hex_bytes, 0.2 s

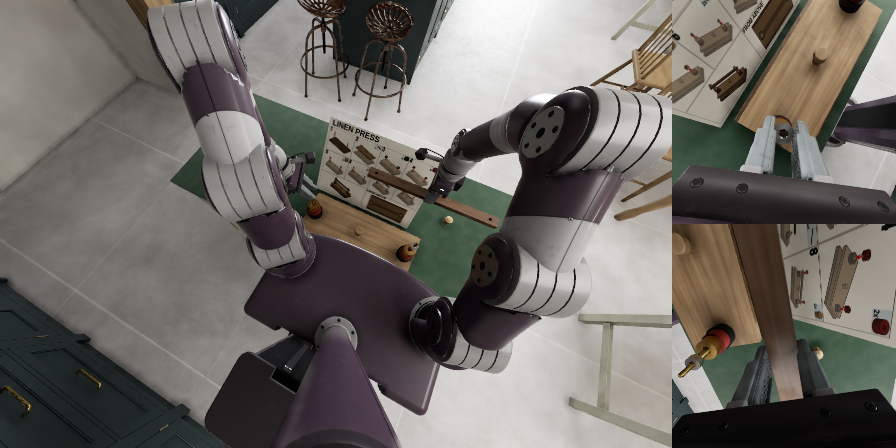R 298 622 338, 0 100 -1, 45 0 89, 31. L -82 640 359, 47 88 -6, -12 0 -99, 22. Base. Camera 860, 0 93 36, 100 0 0

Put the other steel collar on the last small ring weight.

800800800800800800FFF7DD7F9832800800800FD8800800800
